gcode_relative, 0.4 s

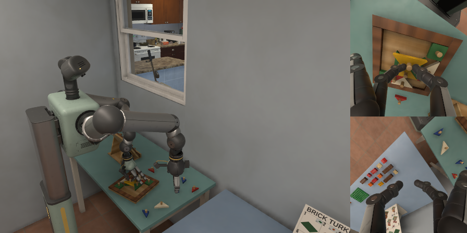R 299 -542 344, 0 -1 -100, 50 87 -1, 24, tips 0 -21 145, 23 103 129, 0 20 147, -23 103 129. L 303 -60 80, 3 -6 -100, -49 87 -7, 10, tips 0 16 145, 23 -99 133, 0 -11 147, -23 -99 133. Base. Camera -247 -1268 1091, 54 73 -41, 80 -59 1

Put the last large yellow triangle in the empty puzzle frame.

T1 G91 G1 X0.1 Y-0.4 Z-0.2 A0.0 B0.0 C0.0 S24.2
T2 G91 G1 X2.7 Y-0.6 Z-20.4 A3.9 B3.8 C0.2 S0.0
